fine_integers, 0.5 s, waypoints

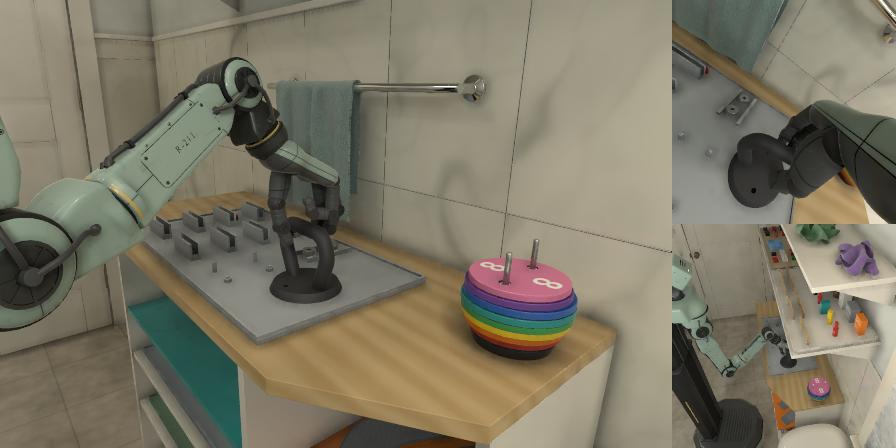R 518 237 110, 0 0 -100, 99 10 0, 38, tips 20 26 149, 31 82 150, 8 84 150, -13 48 80. Base. Camera 224 -427 345, 45 84 -29, 88 -47 1
51800,23723,11035,-21054,-23288,-15,3769,1963,2637,14862,3096,8222,15012,834,8412,14958,-1328,4839,7973,0,0,0

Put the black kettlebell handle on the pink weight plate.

51809,23731,10725,-21069,-23290,-70,2107,1975,3369,14866,3099,7063,15019,833,7450,14961,-1329,4848,7903,3,0,-1
